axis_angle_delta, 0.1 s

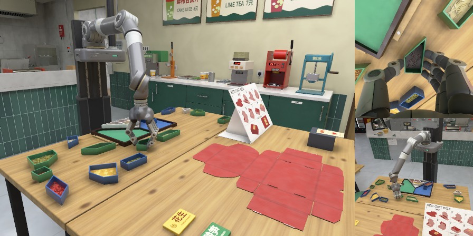R 727 11 39, 2 2 -100, 61 79 3, 45, tips 0 -36 177, 30 33 178, 0 33 178, -30 33 179. Base. Camera 1636 -419 448, -79 54 -28, 56 83 2

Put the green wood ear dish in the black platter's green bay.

gripper: 3.1; thumb: 0.0 0.7 -0.3; index: 0.0 -0.2 -0.1; middle: 0.0 -0.2 -0.1; ring: 0.0 -0.2 -0.1
base: 0.0 0.0 0.0
